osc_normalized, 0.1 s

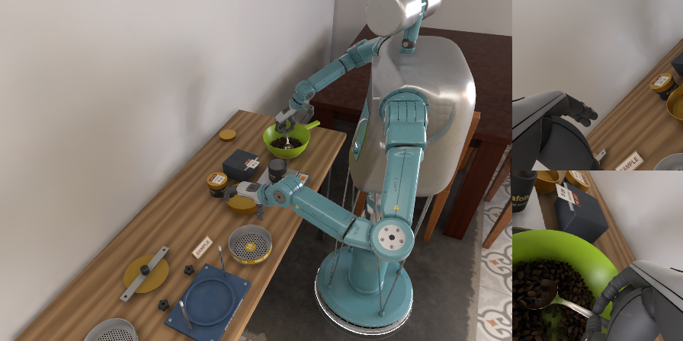R 440 -315 80, -5 -7 -100, 93 37 -7, 0, tips 18 35 107, 19 53 107, 7 44 65. L 453 329 248, 28 -10 -95, -90 32 -30, 96, tips 15 12 123, 21 -106 124, 4 -106 125. Base. Camera 189 1081 1076, 21 -73 -65, -97 -23 -6

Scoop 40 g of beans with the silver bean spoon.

[0.002, -0.017, 0.038, 0.099, 0.044, 0.000, 0.99, 0.000, 0.000, 0.000, 0.000, 0.000, 0.000, 0.000, 0.000, 0.000, 0.000, 0.000, 0.000, 0.000, 0.000, 0.000, -1.00, 0.000, 0.000, 0.000, 0.000, 0.000, 0.000, 0.000, 0.000, 0.000, 0.000, 0.000, 0.000]
